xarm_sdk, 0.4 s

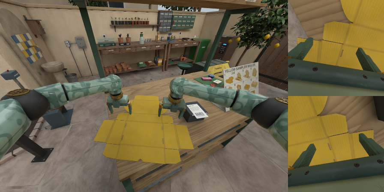R 563 -152 73, 2 4 -100, -10 -99 -5, 110. L 598 145 68, 1 -3 -100, -9 -100 3, 110. Base. Head 0 37. Camera 176 0 513, 80 0 -60, 0 -100 0
right.set_servo_cartesian([562.7, -152.2, 72.9, -177.4, -0.9, -5.7])
right.set_gripper_position(850)
left.set_servo_cartesian([597.6, 144.7, 68.0, 178.4, -0.8, -5.1])
left.set_gripper_position(850)
base.move(0.0, 0.0, 0.0)
head.move(0.0, 37.1)

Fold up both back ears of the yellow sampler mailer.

right.set_servo_cartesian([580.2, -158.3, 22.9, -177.2, -0.3, -5.1])
left.set_servo_cartesian([609.1, 146.9, 19.4, 178.4, 0.0, -4.7])
base.move(-0.1, 0.1, 0.0)
